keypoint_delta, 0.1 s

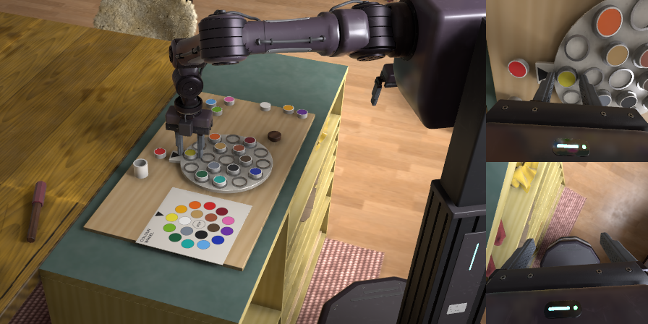R 438 1014 1629, -6 96 27, 98 1 20, 110. L -120 1056 1429, 0 100 0, 98 0 -19, 42. Base. Camera 1100, 1 61 80, 100 -2 0

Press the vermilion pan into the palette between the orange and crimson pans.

R500500500 L499486501500500500500500499 B500500500
